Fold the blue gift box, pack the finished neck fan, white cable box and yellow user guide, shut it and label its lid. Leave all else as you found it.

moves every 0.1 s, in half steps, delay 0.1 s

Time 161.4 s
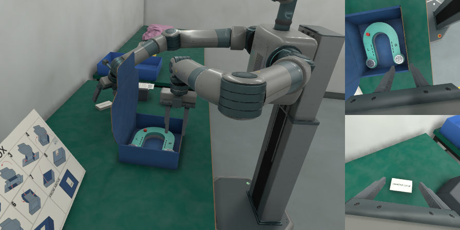C529 R418666583460583539570500571118e506587611 L514642464500600500599500487054e551564388

L533442352e637496421
L530442353
L528448371
L524458395
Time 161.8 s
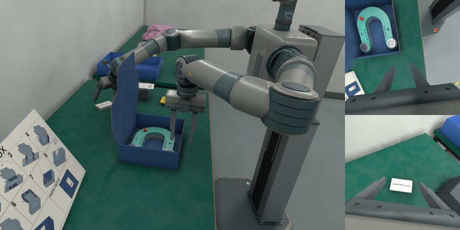C529 R418666583460583539570500571118e506587612 L517634444500600500599501487054e568563378

L517472432
hold
hold
hold
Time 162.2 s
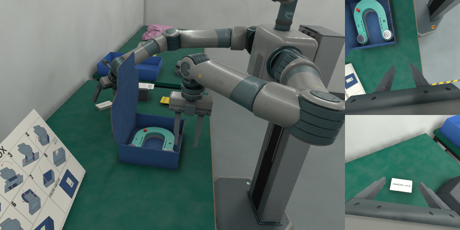C529 R418666583460583539570500571118e506587612 L520630433500600500599500487054e581565373

hold
hold
R502510500 L502498500500500500500
R502526500 L501498502
R502546499 L501498502
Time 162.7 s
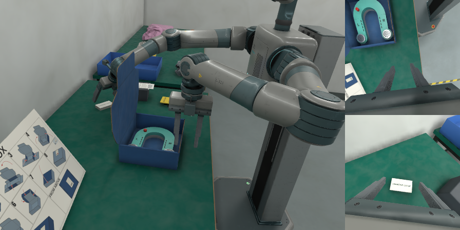C529 R418667583460583539570500571118e506588611 L520630432500600500599500487054e581565373

R502554499
R502552500
R502540500
R502524500
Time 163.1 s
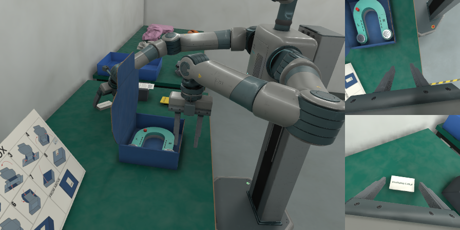C529 R418675583460583540570500571118e507593609 L520630432500600500599500487054e581565373

R504512501
hold
hold
hold
hold
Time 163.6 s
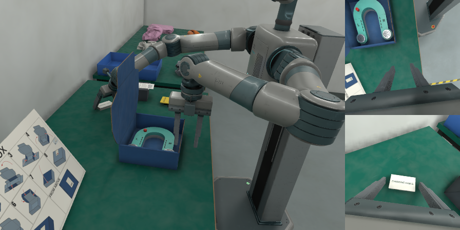C529 R418677582460583539570500571118e507594608 L520630432500600500599500487054e581565373

R502498500500500500464
hold
hold
hold
hold
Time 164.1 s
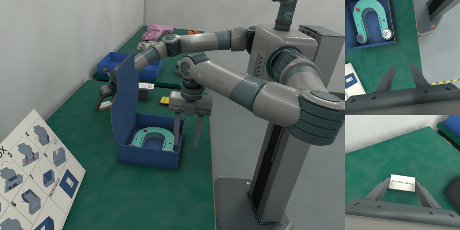C529 R418677582460583540570500571087e507594608 L520630432500600500599500487054e581565373

hold
R501468502500500500493
R505438505500498500504
R523406524500486498500
R549396545501472496500
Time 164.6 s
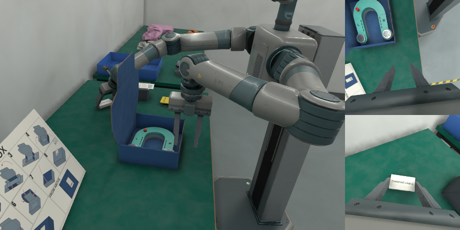C529 R419670583459583539569500572087e507589612 L520630432500600500599500487054e581565373

R580408561501456494500
R608428564502446492500
R632448547504438493500
R653458524504436491500
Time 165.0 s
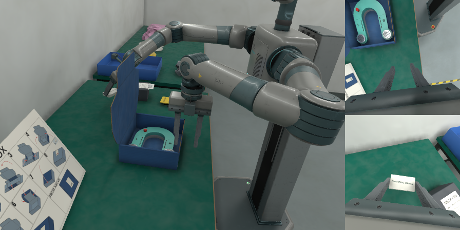C529 R432658591452583529548497588087e513578638 L520630433500600500599500487054e581565373

R665464490504438493500
R667464457504444493500
R662468429503452495500
R651470406503460497500
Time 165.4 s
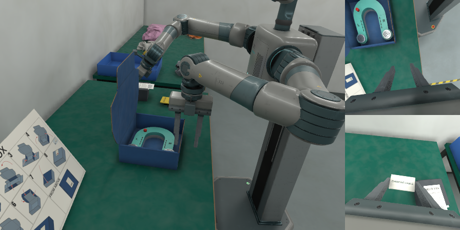C529 R457652587448584515519494598087e522573654 L520630432500600500599500487054e581565373

R640474386501468496500
R627476371500474498500
R613476359498480500500
R601478350e437498371
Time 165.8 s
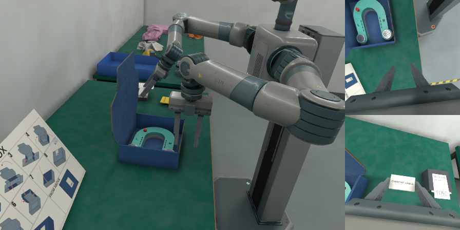C529 R477648569447584507503494600087e517572646 L520630432500600500599500487054e581565373

R589480341498492501500e435500348
R576484335498496501500e438500328
R563488330496500501500 Le495496503
R551488329496504501500
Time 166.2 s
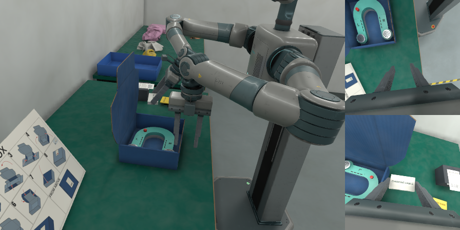C529 R489645544446584505500495600087e507572621 L520630432500600500599500487054e581564373

R539496326494506500500
R525496325493508502500
R513504324493512504500
R500512325495514505500
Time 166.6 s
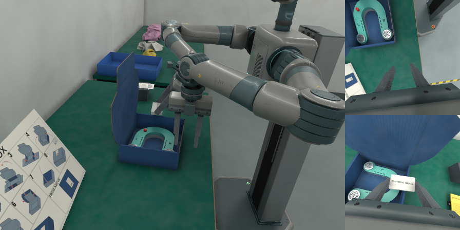C529 R493645517446584505505497600087e504575593 L520630432500600500599500487054e581565373

R493524348495514505500
R489536378495512503500
R490534423495508503500
R494522459
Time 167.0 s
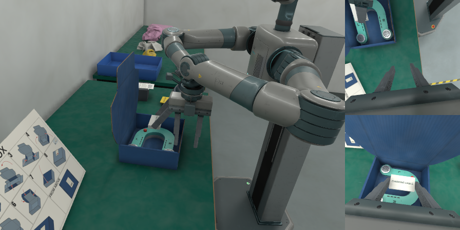C529 R492650495445583508513499599087e507579571 L520630432500600500599500487054e581564374

hold
hold
hold
R501498502
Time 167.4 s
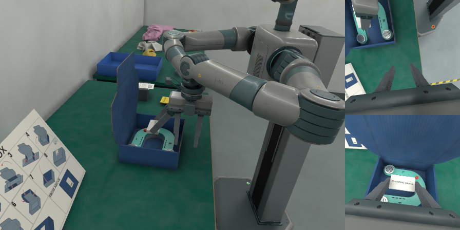C529 R491651493444583507513500599087e507580569 L520630433500600500599500487054e581564374

hold
R498512501
R494534500
R490564500
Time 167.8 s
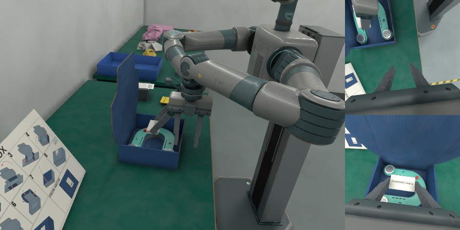C529 R491653493445583507513500599087e508581569 L520630432500600500599500487054e581564373

R488590499
R490602498
R496600501
R500584500
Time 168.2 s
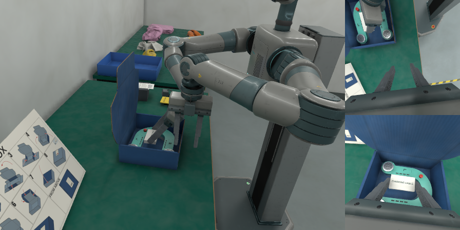C529 R489668492445583508513500599087e509590567 L520630432500600500599500487054e581565374

R501562502
R501540502
R501520502500500500512
hold
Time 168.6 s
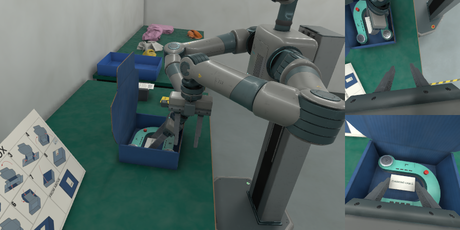C529 R489676493444583507513500599099e510595567 L520630432500600500599500487054e581564374

hold
hold
R501470502
R501438502e494472507
R501392502
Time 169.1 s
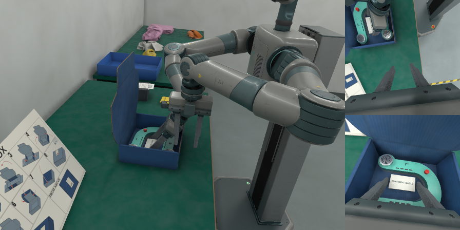C529 R489675492444583508513500599099e509593567 L520630432500600500599500487054e581564374

R505362505500500500505
R506348524499500496500
R512354550496500491500
R517378591494500484500
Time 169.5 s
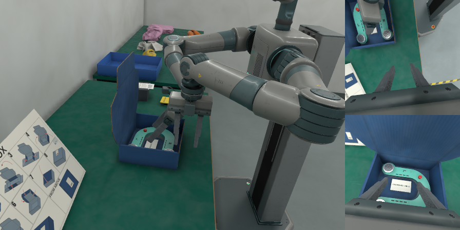C529 R489655494445583507513500599104e507580572 L520630432500600500599500487054e581564373

R522404625491500477500
R529422647490500473500e486466672 Le498500501
R532432652489500470500
R531438633490500473500
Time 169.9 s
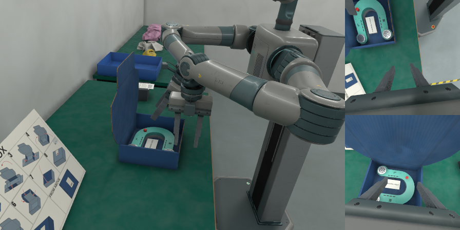C529 R492640512455589503513504599104e504573596 L520630432500600500599500487054e581564373

R527446608491500477500
R518462568
R511480538498500491500
hold
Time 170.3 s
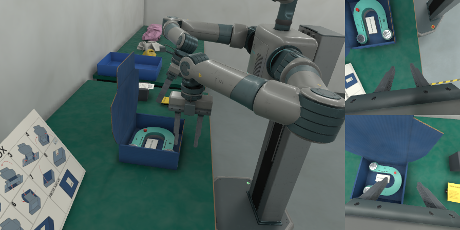C529 R496632527465594498513507599104e506570613 L520630433500600500599500487054e581564373

hold
hold
hold
B500500499
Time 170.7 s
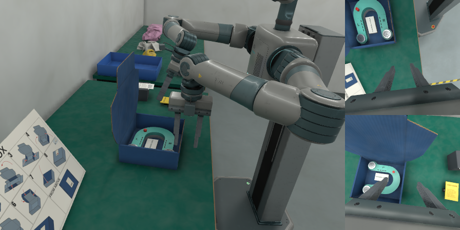C529 R496631528466594498513507599104e506570613 L520630432500600500599500487054e581564373

B495500489
B488500473
B483500459
R507494506 B482500457
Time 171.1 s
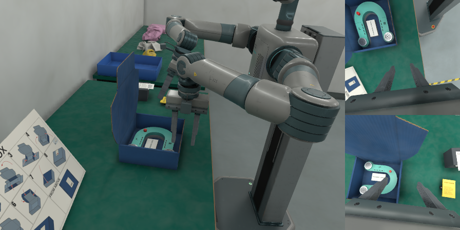C529 R500632537466594501520506598104e515570621 L517630440500600500598500480054e574564377

B486500468
hold
hold
hold
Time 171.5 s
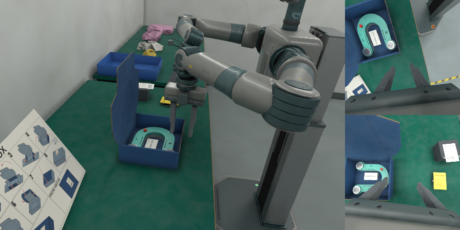C529 R504631545466594502525507597104e524570628 L516630447500600500597500475054e569564381

hold
hold
hold
hold
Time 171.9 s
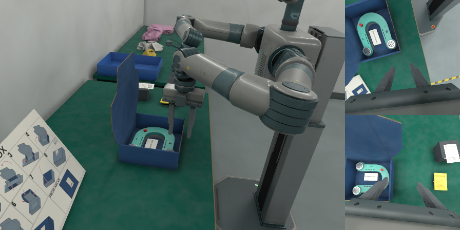C529 R504631545466594502525507597104e524570628 L516630447500600500597500475054e569564381

hold
R503514527500498496500 L479484504500498500486
R507530557499496490500 L459464507
R512552600498494482500 L426440513500494502500
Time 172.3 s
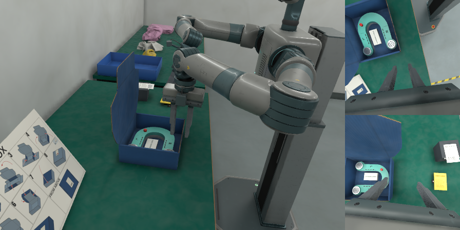C529 R504633547468595502524506597104e525571631 L513628446500600500597500475040e567563381

R514568631497494475500 L403422516498492502500
R516580649497494473500 L387412516498492502500
R517586655499492472500 L379406514498492502500e420446561
R519586657499492472500 L377406513500492502500
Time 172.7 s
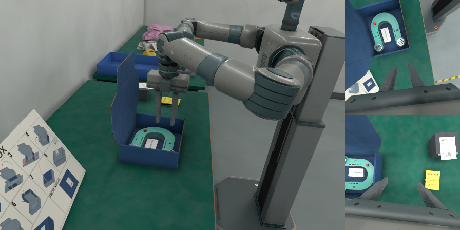C529 R506644568480598500522504598104e534579652 L497616449500600500598500479040e556557388

R519582659501492474500 L378406511500492502500
R519580661501494476500 L376410513500492502500
R517576659501494478500 L372416513500492502500
R516574637500496482500 L365432516500492502500e411460598
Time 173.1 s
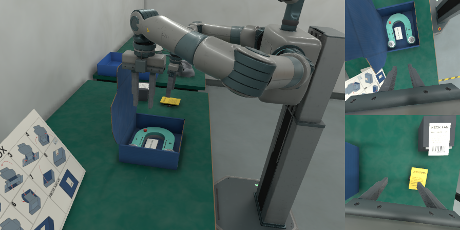C529 R508657593494600500518501598104e548585669 L477602450500600500599500483040e544549400

R513566606500496486500 L363456514500494500500e413468604
R510546564 L384492510
R506526531 L415522506500496502500
R503508512502500500500 L451530502
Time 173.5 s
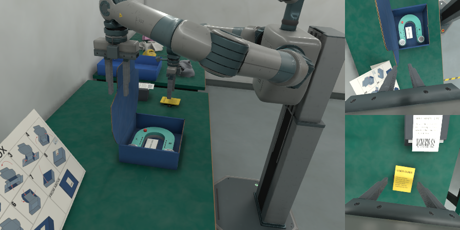C529 R509666606500600499516501599104e556588677 L458598453501600501599499486040e533546413

L478522499
hold
hold
hold
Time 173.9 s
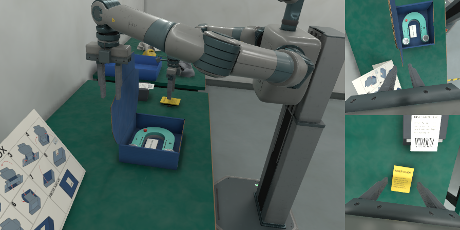C529 R510666606500600500516500599104e556588677 L455601452500600501599500487040e531547415

hold
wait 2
R502498498
hold
R502498498
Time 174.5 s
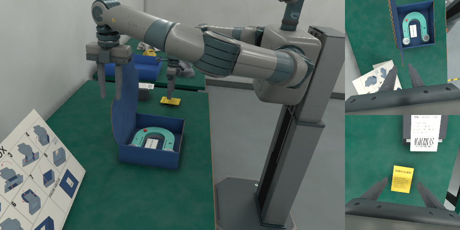C529 R509666606500600500516500599104e556588677 L455601452500600500599500487040e531547415

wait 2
R504512498
R504528498
R506546499500502500500
R504554498
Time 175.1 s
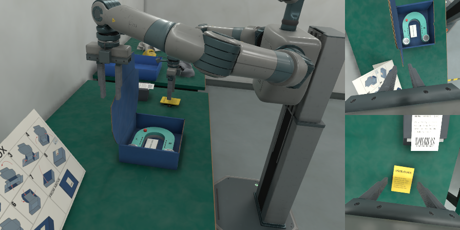C529 R510668606500600500516500599104e556590676 L455601452500600500599500487040e531547415

R504550500
R504540500
R502526500
hold
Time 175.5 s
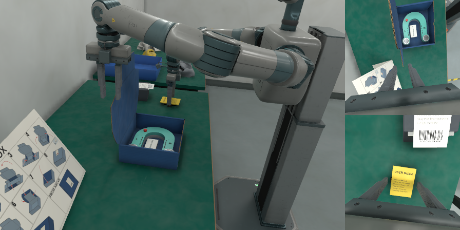C529 R510676606500600500517500599104e556594676 L455601452500600500599500487040e531547415

hold
hold
hold
R502498500500500500472
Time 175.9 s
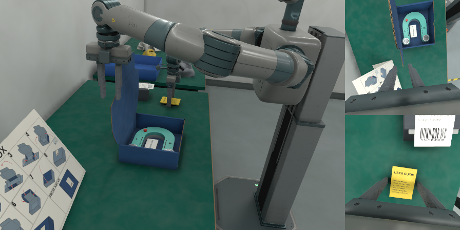C529 R510677606500600500517500599104e556594675 L455601452500600500599500487040e531547415

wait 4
R502498500500500500497
hold
hold
R502472500e496480502
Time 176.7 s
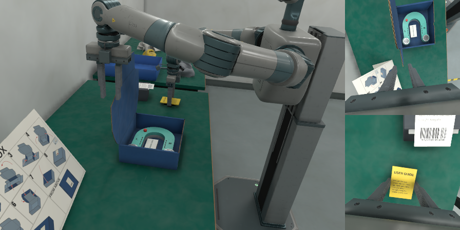C529 R510677606500600500517500599079e556594675 L455601452500600500599500487040e531547415

R500442496
R497414475
R493402445
R488412404500498500500
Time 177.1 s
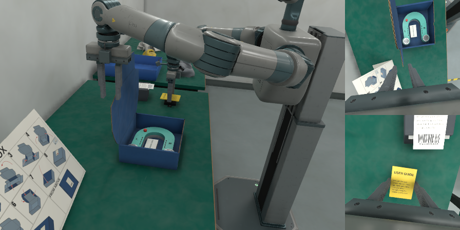C529 R509667603500600500517500599079e554589674 L455601453500600500599500487040e531547415

R481432373
R478450352
R477462344500498500500
R475466340e408486366
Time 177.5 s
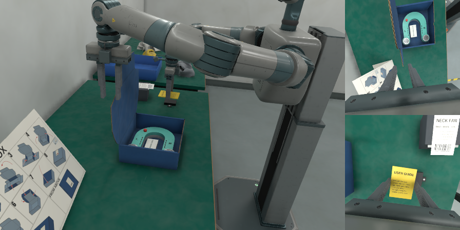C529 R506658582500600500516500599079e540586660 L455601452500600500599500487040e531547415

R475468340
R475470338498498500500
R475472338
R475474338
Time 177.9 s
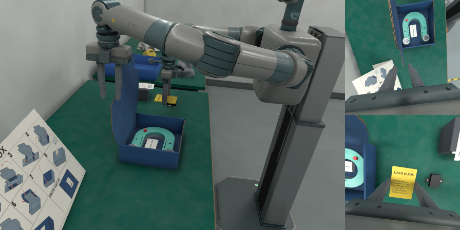C529 R501654557501600500515500599079e528584638 L455601452500600500599500487040e531547415

R475478338500498502500
R475480340500498502500
R475482338
R475484338
